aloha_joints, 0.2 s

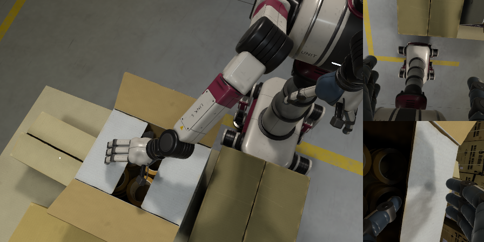R joints 128 -5 -24 84 -41 -31 98, 626 -501 278, 23 -69 -68, 22 -65 73, 65, tips 0 -42 145, 23 41 146, 0 41 146, -23 41 146. L joints 139 7 82 81 138 97 -16, 387 -44 515, 0 0 -100, 0 -100 0, 126, tips 0 76 145, 23 -74 147, 0 -74 147, -23 -74 147. Torso joints 328. Camera 805 -236 1196, -36 -14 -92, -38 93 0
[2.422, 0.114, 1.437, 1.410, 2.408, 1.686, -0.282, 1.00, 0.000, 0.076, 0.145, 0.023, -0.074, 0.147, 0.000, -0.074, 0.147, -0.023, -0.074, 0.147, 2.226, -0.092, -0.411, 1.468, -0.720, -0.540, 1.710, 0.51, 0.000, -0.042, 0.145, 0.023, 0.041, 0.146, 0.000, 0.041, 0.146, -0.023, 0.041, 0.146, 0.328]

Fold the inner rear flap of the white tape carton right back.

[2.422, 0.114, 1.437, 1.411, 2.408, 1.686, -0.281, 1.00, 0.000, 0.076, 0.145, 0.023, -0.074, 0.147, 0.000, -0.074, 0.147, -0.023, -0.074, 0.147, 2.244, -0.058, -0.419, 1.454, -0.724, -0.541, 1.672, 0.52, 0.000, -0.042, 0.145, 0.023, 0.041, 0.146, 0.000, 0.041, 0.146, -0.023, 0.041, 0.146, 0.328]
